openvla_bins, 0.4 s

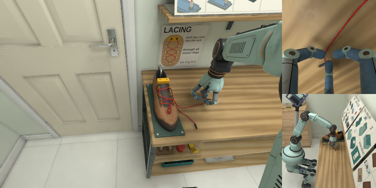R 298 28 605, 1 71 71, -32 -67 67, 18, tips 0 -17 133, 15 9 133, -15 9 133. Base. Head -5 46. Camera 1305, 0 -70 -72

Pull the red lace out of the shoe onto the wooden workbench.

127 133 131 130 127 129 32 128 128 128 128 128 128 128 128 128 128 128 128 128 128
